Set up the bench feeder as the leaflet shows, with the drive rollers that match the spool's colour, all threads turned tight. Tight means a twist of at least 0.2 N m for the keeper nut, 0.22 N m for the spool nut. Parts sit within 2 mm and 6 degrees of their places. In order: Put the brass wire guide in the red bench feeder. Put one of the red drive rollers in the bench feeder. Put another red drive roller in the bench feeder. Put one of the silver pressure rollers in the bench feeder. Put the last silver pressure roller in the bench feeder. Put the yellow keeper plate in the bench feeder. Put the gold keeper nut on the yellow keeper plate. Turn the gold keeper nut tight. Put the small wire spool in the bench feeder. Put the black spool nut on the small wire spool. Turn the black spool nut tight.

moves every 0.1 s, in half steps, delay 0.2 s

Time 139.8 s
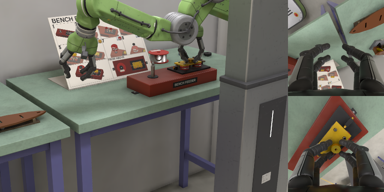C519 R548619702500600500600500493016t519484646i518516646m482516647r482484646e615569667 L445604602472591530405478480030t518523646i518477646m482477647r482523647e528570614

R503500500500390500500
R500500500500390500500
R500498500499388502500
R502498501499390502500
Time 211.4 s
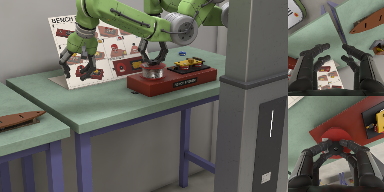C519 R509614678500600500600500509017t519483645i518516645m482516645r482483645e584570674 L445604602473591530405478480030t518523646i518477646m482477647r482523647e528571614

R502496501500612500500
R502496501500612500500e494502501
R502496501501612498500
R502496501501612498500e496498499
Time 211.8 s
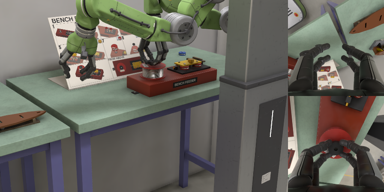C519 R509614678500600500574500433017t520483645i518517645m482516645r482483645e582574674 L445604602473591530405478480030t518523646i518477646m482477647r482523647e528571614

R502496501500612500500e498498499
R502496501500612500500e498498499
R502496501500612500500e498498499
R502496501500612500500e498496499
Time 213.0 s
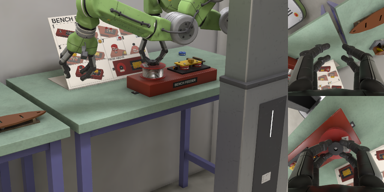C519 R509614678500600500400500508017t520483645i518516645m482516645r482483645e582575674 L445604602473591530405478480030t518523646i518477646m482477647r482523647e528570614

hold
R503496500499504502500
hold
R503496500500500500500
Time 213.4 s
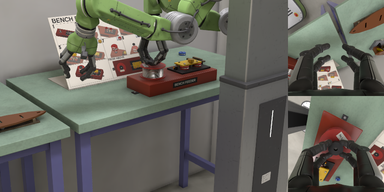C519 R509614678500600500411500546017t520483645i518516645m482516645r482483645e582576674 L445604602473591530405478480030t518523646i518477646m482477647r482523647e529570614

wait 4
Rt498525487i501463478m501464479r501537478
R503494500i501463478m501464479r501537478
Ri501463478m501464479r501537478
Ri501463478m501464479r501537478
Ri501463478m501464479r501537478
Ri501463478m501464479r501537478
Rt499513494i501480491m501480491r501521491
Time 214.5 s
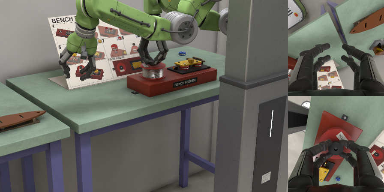C519 R509614678500600500411500546017t519483645i518516645m482516645r482483645e582576674 L444604602473591530405478480030t518523646i518477646m482477647r482523647e529570614

Rt500501500i500499500m500499500r500501500
Rt500499500i500501500m500501500r500499500
R503496500500498500500t500499500i500501500m500501500r500499500
R503496500500494500500t500499499i500501499m500501499
R503496500500490500500t500498499i500501499m500502499r500499499
R503498500500478500500t500497499i500502499m500503499r500498499
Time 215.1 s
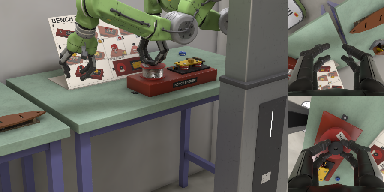C519 R509614678500600500411500545023t520480646i518519646m482519645r482480646e582576674 L445604602473591530405478480030t518523646i518477646m482477647r482523647e529570614

R503500500500460500500i500502500r500498499
R504500498500438500500t500499500m500501500
R503500500500414500500t500500501i500502501m500502501
R503500500500400500500t499499502i500503501m500503502r500498501
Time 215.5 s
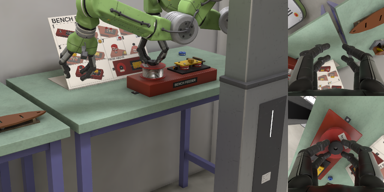C519 R509614678500600500403500524028t520477644i518521645m482521644r482478645e582575674 L445604602473591530405478480030t518523646i518477646m482477647r482523647e529570614

R503500500500396500500t499498501r500498501
R503498500499396502500t499498501i500502501m500502501r500498501
R503498500500396500500i500502500m500502500
R502498501500396500500t500499500r500498500
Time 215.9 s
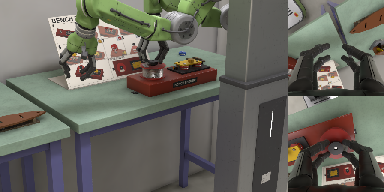C519 R509614678500600500412500453032t519476646i518524646m482524646r482476646e583572674 L445604602473591530405478480030t518523646i518477646m482477647r482523647e529570614

R503500500500394500500t500499500i500501500m500501500
R503498500500396500500r500499500
R503498500500396500500
R502498501500396500500
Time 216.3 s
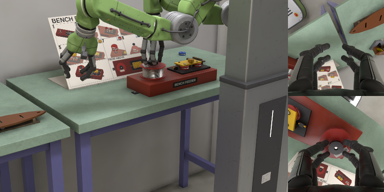C519 R509614678500600500470500405035t519474646i518526646m482526646r482474646e583569674 L445604602473591530405478480030t518523646i518477646m482477647r482523647e529570614

R503500500500396500500
R503498500499394502500
R503498500499394502500
R503498500500396500500
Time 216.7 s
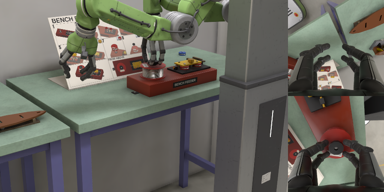C519 R509614678500600500545500411035t519474646i518526646m482526646r482474646e584565674 L445604602473591530405478480030t518523646i518477646m482477647r482523647e529570614

R503498500500396500500
R502498501500396500500e500500500
R502500501500394500500
R503498500499394502500e500506500 Le498500499
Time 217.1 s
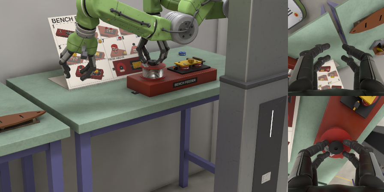C519 R509613678501600500595499468035t519474646i518526646m482526646r482474646e585562674 L445604602473591530405478480030t518523646i518477646m482477647r482523647e529570614

R503498500499396502500
R503500500500396500500e503502500 Le500498500
R503498500500396500500e500504500 Le500496500
R502498501499394502500
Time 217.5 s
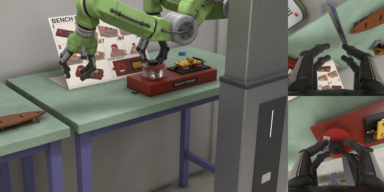C519 R509614678500600500590500544035t519474646i518526646m482526646r482474646e585562674 L445604602473591530405478480030t518523646i518477646m482477647r482523647e528570614

R502500501499394502500
R503500500500418500500
R503498500500460500500
hold
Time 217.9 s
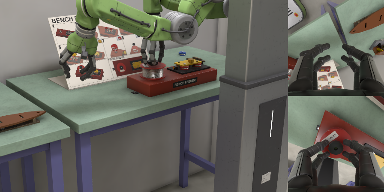C519 R509614678500600500534500594035t519474646i518526646m482526646r482474646e585561674 L445604602473591530405478480030t518523646i518477646m482477647r482523647e529570614

hold
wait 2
R503502500
hold
hold
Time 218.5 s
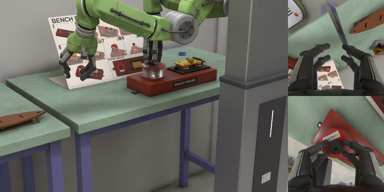C519 R509613678500600500525500597035t519474646i518526646m482526646r482474646e585560674 L445604602473591530405478480030t518523646i518477646m482477647r482523647e529570614

hold
Rt500505500i500495500m500495500r500505500
Rt500511500i500489500m500489500r500510500
R502500501500502500500t500505500i500495500m500495500r500505500
Rt500507498i500489497m500489497r500511497
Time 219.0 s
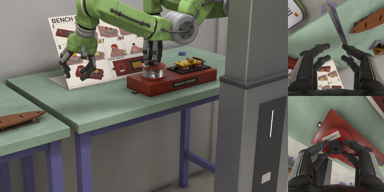C519 R509614678500600500525500597030t519477646i518523646m482523646r482476646e585560674 L445604602473591530405478480030t518523646i518477646m482477647r482523647e529570614

R503500500500506500500t500517492i500476488m500475488r500524489
R503500500502514501500t500521490i500471485m500470485r500529485
R502498501502532501500t499520490i500471485m500471485r500530485
R502496501500552500500t499517492i500474487m500474487r500527487
